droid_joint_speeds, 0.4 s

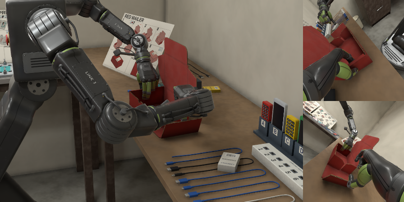R joints 29 43 -36 86 121 -64 -83, 453 -128 906, 7 58 -81, 4 81 59, 30, tips 15 15 109, 16 78 110, 7 43 74, -10 40 66, -22 39 59. L joints 83 53 -114 97 -60 39 114, 423 187 844, -1 1 -100, -4 100 1, 3, tips 17 -37 123, 21 -56 123, 8 -55 122, -10 -43 56, -22 -42 51. Torso joints 457. Base. Camera -49 -1480 1471, 27 90 -35, 96 -29 -1

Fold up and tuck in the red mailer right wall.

[-0.02, 0.06, -0.05, 0.08, -0.24, 0.07, -0.13, 0.77, 0.002, 0.007, -0.009, 0.003, -0.009, -0.005, -0.003, 0.000, 0.003, 0.000, 0.000, 0.003, 0.000, 0.000, 0.000, 0.00, 0.00, 0.00, 0.00, 0.00, 0.00, 0.00, 1.00, 0.000, 0.000, 0.000, 0.000, -0.001, 0.003, 0.000, 0.000, 0.000, 0.000, 0.000, 0.000, 0.000, 0.000, 0.000, 0.000, 0.000, 0.000, 0.000]
